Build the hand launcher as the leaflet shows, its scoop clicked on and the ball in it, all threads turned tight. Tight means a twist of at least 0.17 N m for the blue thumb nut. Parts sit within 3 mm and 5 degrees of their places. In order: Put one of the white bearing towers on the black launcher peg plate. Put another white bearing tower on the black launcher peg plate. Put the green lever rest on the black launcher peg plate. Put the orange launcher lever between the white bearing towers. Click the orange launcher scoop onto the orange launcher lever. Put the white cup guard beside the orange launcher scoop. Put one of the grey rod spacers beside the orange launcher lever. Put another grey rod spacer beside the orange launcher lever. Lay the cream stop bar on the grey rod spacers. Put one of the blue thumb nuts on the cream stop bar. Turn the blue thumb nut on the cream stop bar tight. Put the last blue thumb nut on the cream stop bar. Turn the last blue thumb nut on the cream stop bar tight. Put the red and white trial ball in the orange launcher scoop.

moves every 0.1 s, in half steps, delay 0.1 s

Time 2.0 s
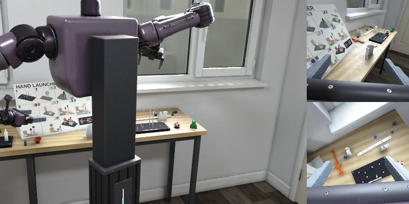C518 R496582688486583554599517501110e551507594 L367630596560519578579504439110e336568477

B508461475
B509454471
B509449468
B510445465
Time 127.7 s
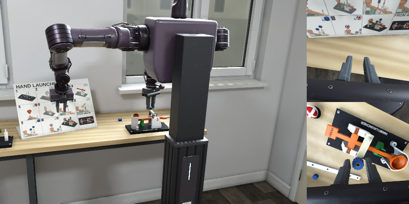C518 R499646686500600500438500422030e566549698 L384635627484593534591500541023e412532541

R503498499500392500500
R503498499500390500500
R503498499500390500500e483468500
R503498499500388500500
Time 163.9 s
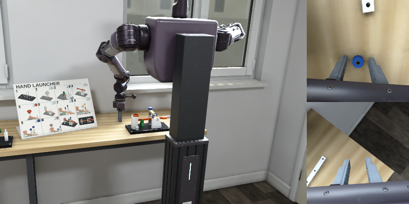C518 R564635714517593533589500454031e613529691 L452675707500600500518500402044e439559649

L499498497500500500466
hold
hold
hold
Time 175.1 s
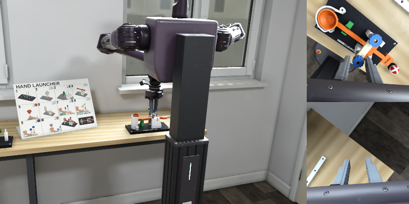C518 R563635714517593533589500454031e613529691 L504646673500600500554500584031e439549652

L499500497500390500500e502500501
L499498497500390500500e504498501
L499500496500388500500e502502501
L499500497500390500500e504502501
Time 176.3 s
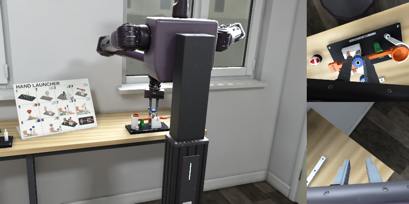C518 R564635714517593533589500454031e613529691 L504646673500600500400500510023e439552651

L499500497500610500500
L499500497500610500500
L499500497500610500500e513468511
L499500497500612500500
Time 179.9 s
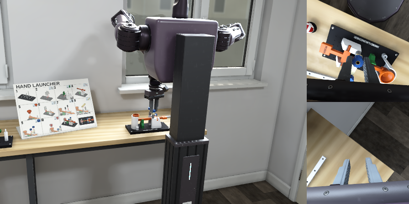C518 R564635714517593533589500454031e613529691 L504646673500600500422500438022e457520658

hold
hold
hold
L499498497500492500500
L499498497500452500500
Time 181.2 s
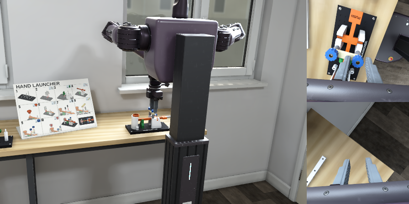C518 R564635714517593533589500454031e613529691 L504646673500600500560500420030e445534656

L499498497500390500500
L499498497502390501500
L499500497500388500500
L499500497500390500500
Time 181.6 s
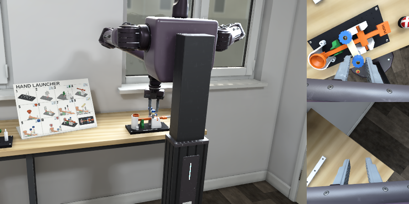C518 R564635714517593533589500454031e613529691 L504646673500600500600500493030e442542654

L499498497500390500500
L499498497500388500500e494526492
L499500497500390500500e502504501
L499500497501390503500e504504501
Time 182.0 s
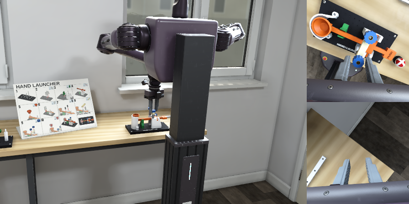C518 R563635714517593533589500454031e613529691 L504646673500600500570500571030e439549652

L501498498501390503500e503496503
L501498498500388500500e502500501
L499498497500388500500e500500500
L499500497500390500500e499506497
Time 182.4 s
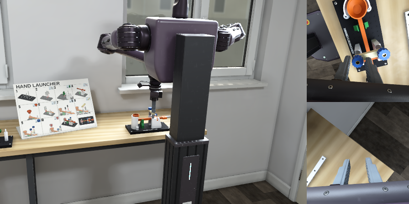C518 R564635714517593533589500454031e613529691 L504646673500600500491500600030e440549652

L499500497500390500500e500500500
L499500497500388500500e501494503
L501498498502390501470e501496503
L499498497502390501500
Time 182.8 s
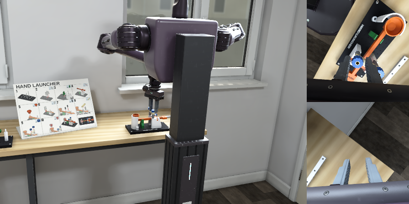C518 R564635714517593533589499454031e613529691 L504646673500600500419500559030e440549652

L499498496500396500500
L497500497500436500500
L499500497500486500500
L499500497500544500500e502484505
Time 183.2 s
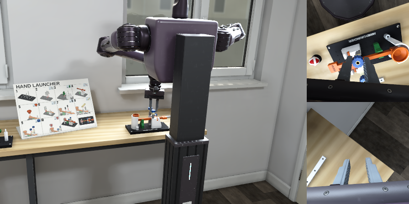C518 R564635714517593533589500454031e613530691 L504646673499600500400499504023e439553651

L499500497500590500500
L499500497500610500500e509468512
L499500497500612500500
L499500497498610499500e511464512
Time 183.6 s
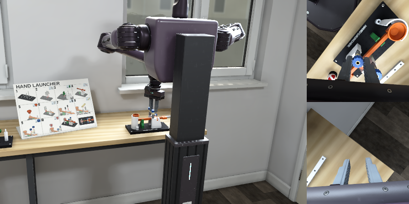C518 R564635714517593533589500454031e613529691 L504646673499600500418499557023e440548653

L499500497498610499500
L499500497500612500500
L499500497500612500500e516464510
L499500497500610500500
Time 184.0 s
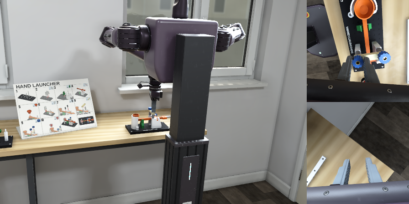C518 R564635714517593533589500454031e613530691 L504646673500600500500500600023e442541655

L499500497500610500500
L499500497500612500500e526462509
L499500496500612500500
L499500496500610500500
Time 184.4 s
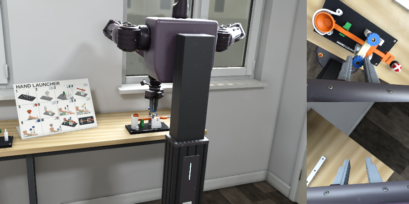C518 R564635714517593533589500454031e613529691 L504646673500600500576500565023e447532657

L499500496500610500500
L499500496500612500500e532464505
L499500496500610500500e528472504
L499500496500610500500e516488502
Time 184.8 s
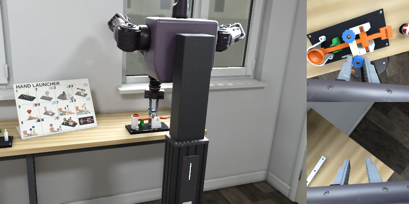C518 R564635714517593533589500454031e613529691 L504646674500600500599500485023e453524658

L499500496500610500500e502500501
L499500497500610500500e496508501
L499500497500612500500e496508501
L499500497500612500500e502500501
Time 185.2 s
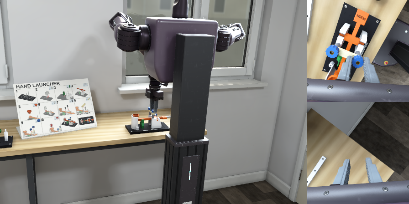C518 R564635714517593533589500454031e613529691 L504646673500600500563500422023e454522658

L499500497500610500500e504500501
L499500497500610500500e502504501
L499500497500612500500e500506500
L499500497500612500500e508500501
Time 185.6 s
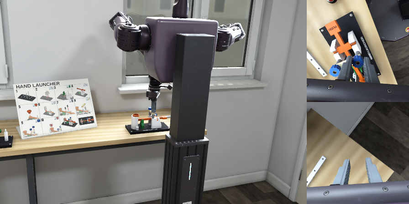C518 R564635714517593533589499454031e613529691 L504646673500600500471500404023e455522658

L499500497500602500500
L499500497500562500500
L499500497500522500500
hold
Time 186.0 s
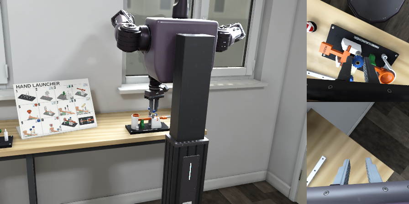C518 R564635714517593533589500454031e613530691 L504646673500600500423500436023e457520658

hold
L499500497500498500510
L499500497500498500508
hold
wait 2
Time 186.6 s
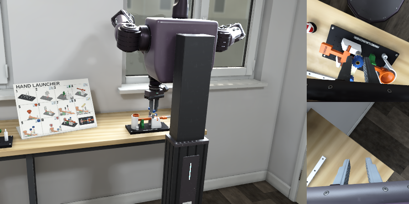C518 R564635714517593533589500454031e613530691 L504646673500600500422500438023e457520658

hold
hold
hold
L499498497500492500500
L499498497500454500500
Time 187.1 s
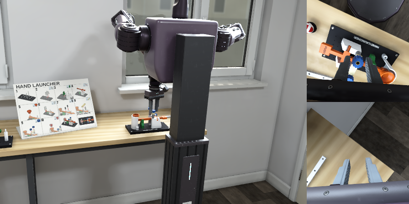C518 R564635714517593533589500454031e613530691 L504646673500600500422500437031e457520658

L499500497500412500500
L499500497500392500500
L499498497500388500500
L499498497502390501500
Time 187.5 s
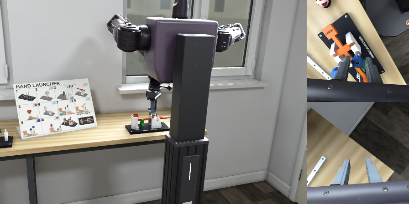C518 R564635714517593533589500454031e613530691 L504646673500600500479500402031e452525658

L499500497501390503500
L499500497500388500500
L501500498500388500500
L499500497500390500500
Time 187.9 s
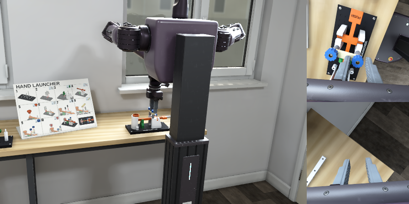C518 R564635714517593533589500454031e613530691 L504646673500600500561500420031e446534657

L499498497502390501500
L499498497502390501500
L499500497500390500500e490528492
L499500497500390500500
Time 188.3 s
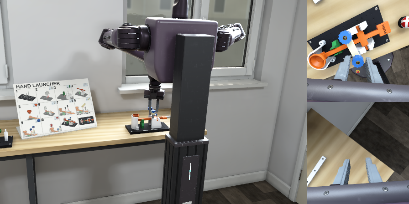C518 R564635714517593533589500454031e613530691 L504646673500600500599500483031e441543654

L499498497500390500500
L499500497500390500500
L499500497500390500500e501514496
L499498497500390500500e504498501
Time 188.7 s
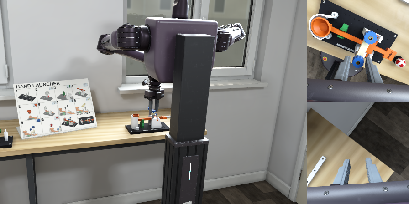C518 R564635714517593533589500454031e613530691 L504647673500600500570500571031e439550652

L501498498502388501500e505494504
L499500497500388500500e502502501
L499498497500390500500e502500501
L499498497500390500500e504498501
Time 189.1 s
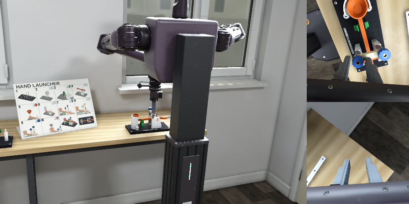C518 R564635714517593533589500454031e613530691 L504646673500600500502500600031e439550652

L499498497500388500500e504500501
L499500497500388500500e502502501
L499500497500390500485e502502501
L499498497500390500500
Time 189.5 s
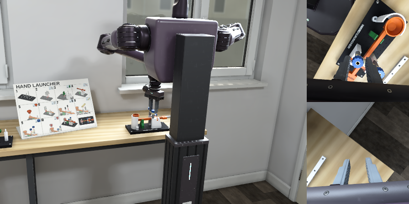C518 R564635714517593533589500454031e613529691 L504647673500600500419500559031e439549652

L499498497500396500500
L499500497500436500500
L499500497500488500500e502500501
L499500497500544500500
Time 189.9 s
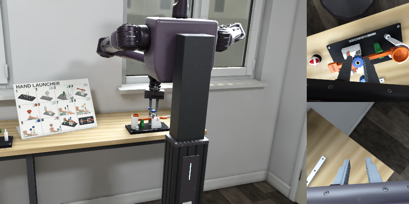C518 R564635714517593533589500454031e613529691 L504646673500600500400500503023e439554650

L499500497500590500492e507472511
L499500497500608500500
L499500497500612500500
L499500497500612500500e511464512
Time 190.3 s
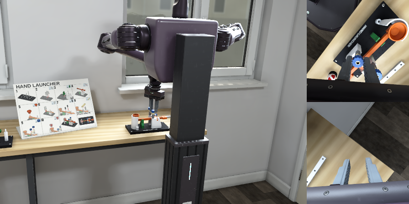C518 R564635714517593533589500454031e613529691 L504646673500600500424500565023e440548652

L499500497500610500500
L499500497500610500500
L499500497500612500500e516466510
L499500497500610500500
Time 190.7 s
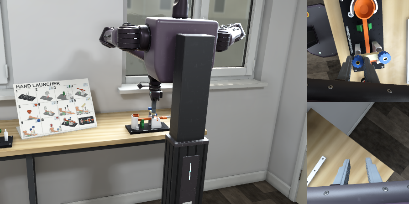C518 R564635714517593533589500454031e613530691 L504646673500600500500500600023e442541655

L499500497500610500500
L499500497500612500500e522462510
L499500497500612500500
L499500497500610500500
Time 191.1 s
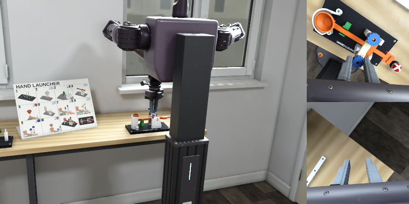C518 R564635714517593533589500454031e613529691 L504646673500600500568500573023e447533657

L499500497500610500500e530464506
L499500497500612500500
L499500497500612500500e527474503
L499500497500610500500e518486502
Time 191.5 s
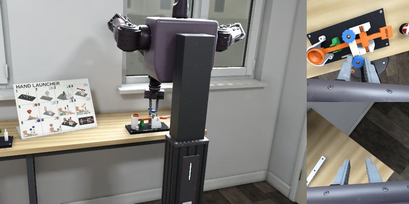C518 R564635714517593533589500454031e613530691 L504646673500600500599500485023e453524658

L499500497500610500500e504500501
L499498497500612500500e502506501
L499498497500610500500e502502501
L499498497500610500500e502502501
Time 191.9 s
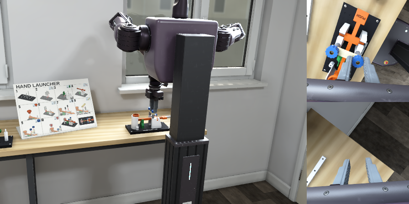C518 R563636714517593533589499454031e613530691 L504646673500600500554500416023e455523658

L499498497500612500500e502502501
L499498497500612500500e500502500
L499498497500610500500e502502501
L499498497500610500500e502498501
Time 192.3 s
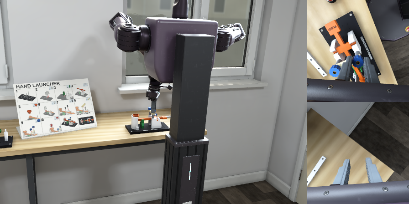C518 R564635714517593533589500454031e613530691 L504647673500600500471500404023e455523658

L499498497500604500500
L499498497500564500500
L499498497500522500500
hold
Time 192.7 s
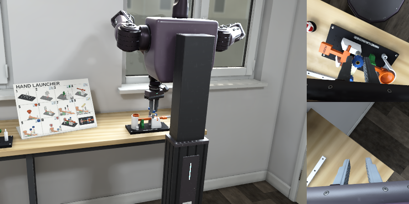C518 R564635714517593533589500454031e613529691 L504647673500600500423500437023e457520659

hold
L499498497500500500510
L499498497500500500508
hold
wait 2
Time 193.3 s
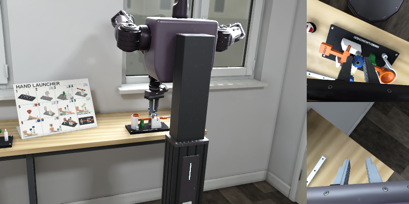C518 R564635714517593533589500454031e613529691 L504647673500600500422500438024e457520659

hold
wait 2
L499500497500492500500
L499498496500452500500
L499498497500410500500
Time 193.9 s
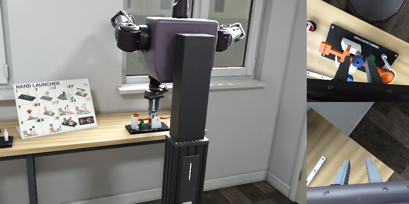C518 R564635714517593533589500454031e613529691 L504646673499600500427500432031e457520659

L498500499500392500500
L499500497502390501500
L499498497502390501500
L499498497500388500500
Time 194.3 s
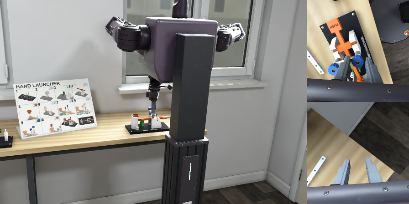C518 R563635714517593533589500454031e613529691 L504646673500600500500500400031e450528658

L499500497500388500500
L501500498502390501500
L499498497502390501500
L499498497500388500500
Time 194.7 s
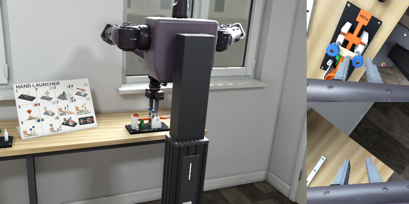C518 R564635714517593533589500454031e613529691 L504646673500600500576500435031e444537656

L499500497500390500500e488530492
L499500497500390500500
L499500497500390500500
L499500497500390500500
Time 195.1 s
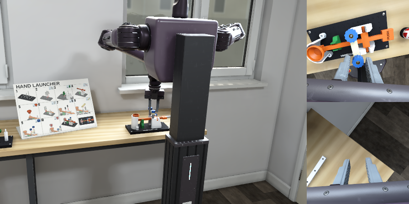C518 R564635714517593533589500454031e613529691 L504646673500600500600500504031e441544654

L499498497502388501500e496526492
L499498497501390503500e502504501
L499498497500390500500e502502501
L501498498500388500500e502500501
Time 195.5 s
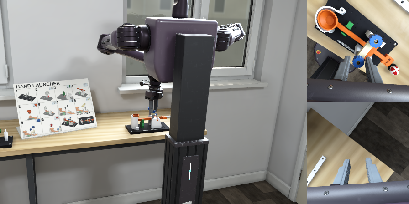C518 R563635714517593533589500454031e613529691 L504646673499600500554500584031e439549652

L499500497500388500500e504500501
L499500497500390500500e500500500
L499500496500390500500e502502501
L499498497500388500500e502500501
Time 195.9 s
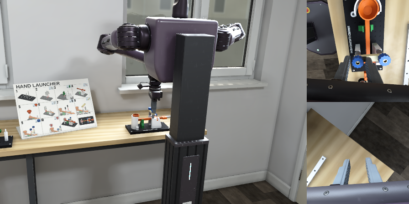C518 R564635714517593533589500454031e613529691 L504647673500600500481500598031e439550652

L499498497500390500500e501494503
L499498497500390500485e500500500
L499498497500388500500
L499498497500396500500
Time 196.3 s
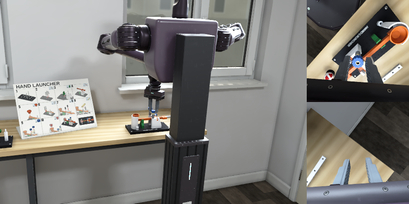C518 R564635714517593533589500454031e613529691 L504646673500600500409500541031e439550652

L499500497500438500500
L499500497502488501500
L499500497502544501500e506482508
L499500497500590500492
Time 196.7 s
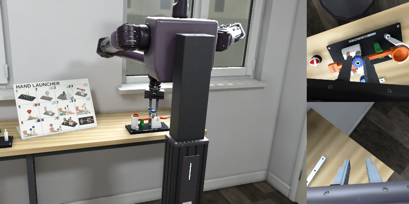C518 R564635714517593533589500454031e613529691 L504646673500600500401500510023e439554650

L499500497500608500500
L499500497500610500500e511468512
L499500497500612500500
L499500497500612500500
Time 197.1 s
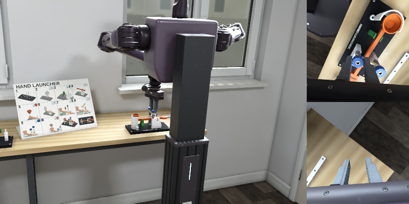C518 R564635714517593533589500454031e613529691 L504646673500600500440500580023e440547653

L499500497500610500500e517464512
L499500497500610500500
L499500497500612500500
L499500497500610500500e524466511
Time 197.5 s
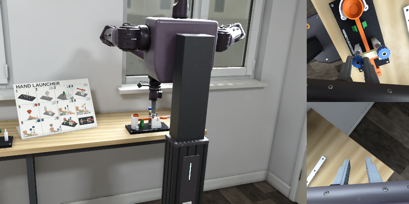C518 R564635714517593533589500454031e613530691 L504646673500600500521500598023e443539655

L499500496500610500500
L499500496500610500500
L499500496500612500500e527466507
L499500496500612500500
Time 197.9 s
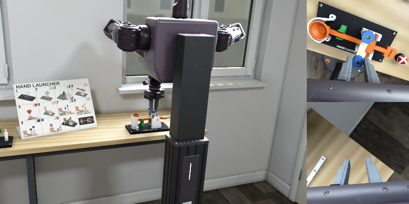C518 R564635714517593533589500454031e613530691 L504646674500600500588500548023e448531657

L499500496500610500500e534462506
L499500496500610500500
L499500496500612500500e518482502
L499500496500612500500e502500501
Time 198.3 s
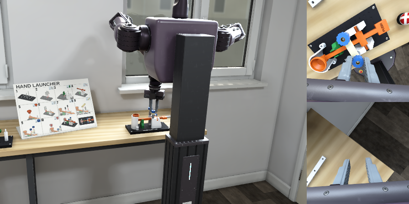C518 R564635714517593533589500454031e613530691 L504646674500600500594500465023e455523658

L499500496500612500500e496510501
L499498497500614500500e496508501
L501498498498614499500e502500501
L501498498500612500500e500500500
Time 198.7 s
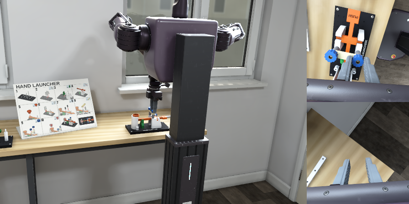C518 R563635714518593533589499454031e613529691 L503646673499600500535500406023e454523658

L501498498500614500500e500498500
L499498496500614500500e506494500
L499498497500612500500e500498500
L499498497498606499500
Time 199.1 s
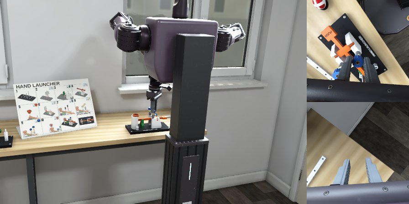C518 R564635714517593533589500454031e613530691 L504646673499600501452500412024e455522658

L499500497498564499500
L499500497500524500500
hold
hold
